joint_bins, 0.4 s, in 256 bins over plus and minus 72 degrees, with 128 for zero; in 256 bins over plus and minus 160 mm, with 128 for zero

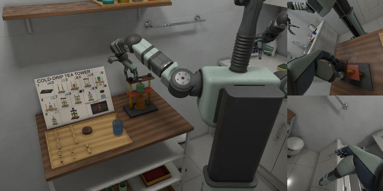R joints 164 52 58 126 75 -16 -20, 418 -237 428, 0 0 -100, 100 0 0, 81, tips 13 -10 103, 18 89 104, 3 90 105, -11 90 102. L joints 127 43 -4 59 -17 -89 -125, 466 451 251, 0 2 -100, 32 95 2, 29, tips 12 -19 104, 20 -60 105, 5 -60 105, -9 -34 54. Torso joints 757. Base. Camera -768 360 879, 85 1 -52, 1 -100 0

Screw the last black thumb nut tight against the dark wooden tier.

128 128 128 128 128 128 128 255 128 128 128 128 128 128 128 128 128 128 128 128 170 144 115 171 160 189 169 90 128 128 128 128 128 128 128 128 128 128 128 128 129 128 128 128
